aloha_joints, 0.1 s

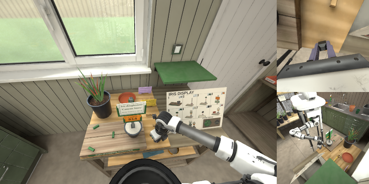R joints 82 90 -109 140 -105 78 19, 528 -68 46, 1 0 -100, 65 -76 0, 24. Torso joints 684. Base. Head 9 42. Camera 253 13 682, 73 12 -67, 16 -99 0
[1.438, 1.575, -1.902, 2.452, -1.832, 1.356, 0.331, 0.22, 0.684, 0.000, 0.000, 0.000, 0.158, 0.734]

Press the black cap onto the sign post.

[1.450, 1.610, -1.783, 2.469, -1.718, 1.405, 0.352, 0.00, 0.686, 0.000, 0.000, 0.000, 0.159, 0.734]
